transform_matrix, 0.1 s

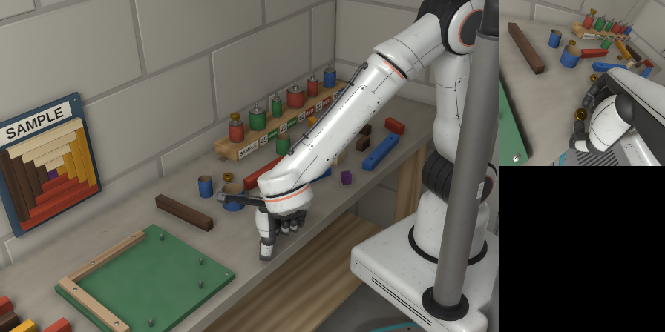R 278 349 6, 9 10 -99, 74 -67 0, 20, tips 24 37 155, 24 96 157, 9 62 105, -14 57 94, -31 55 84. Base. Camera -517 894 832, 71 -46 -54, -57 -82 -5
matrix: 0.665 0.741 0.093 0.278 0.734 -0.671 0.104 0.349 0.139 -0.001 -0.990 0.006; gripper: 0.020; thumb: 0.024 0.037 0.155; index: 0.024 0.096 0.157; middle: 0.009 0.062 0.105; ring: -0.014 0.057 0.094; little: -0.031 0.055 0.084
base: 0.000 0.000 0.000

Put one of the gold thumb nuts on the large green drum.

matrix: 0.665 0.741 0.093 0.279 0.734 -0.671 0.105 0.349 0.140 -0.001 -0.990 0.000; thumb: 0.024 0.038 0.155; ring: -0.014 0.057 0.093; little: -0.030 0.055 0.084
